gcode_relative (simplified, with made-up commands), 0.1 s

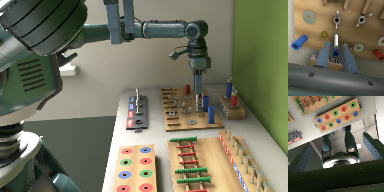R 349 -50 1229, 0 0 -100, 0 -100 0, 110. L 490 374 948, 0 0 -100, -17 98 0, 26. Base. Camera 512 -681 1333, -19 92 -36, 98 18 -7

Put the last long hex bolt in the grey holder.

T2 G91 G1 X0.0 Y0.0 Z-11.5
